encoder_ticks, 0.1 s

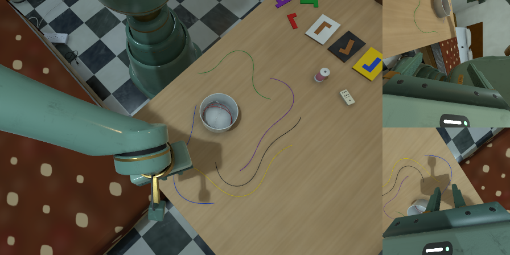R joints 25 113 -54 107 112 -56 -105, 298 -598 161, 7 -10 -99, -85 -53 0, 28. L joints 62 43 -72 105 143 -70 4, 371 34 191, -37 -82 -43, -61 -14 78, 110. Torso joints 320. Camera 387 -608 666, -13 23 -96, 97 23 -8
2334,3333,1434,3263,3327,1411,855,28,2750,2540,1225,3241,3677,1256,2090,110,320

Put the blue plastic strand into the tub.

2455,3291,1320,3238,3318,1376,968,28,2751,2540,1225,3242,3677,1256,2092,110,320
